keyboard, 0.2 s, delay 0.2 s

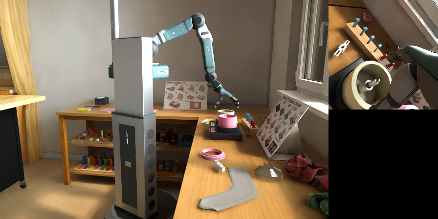R 411 316 1694, -1 100 -1, 100 1 6, 96, tips 15 -28 114, 21 121 114, 4 122 115. Base. Camera 1224, 0 19 98, 100 1 0

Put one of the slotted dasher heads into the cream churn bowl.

> d21 r5 w29 i3 e1 j2 index 0 -9 3 middle 0 -8 2
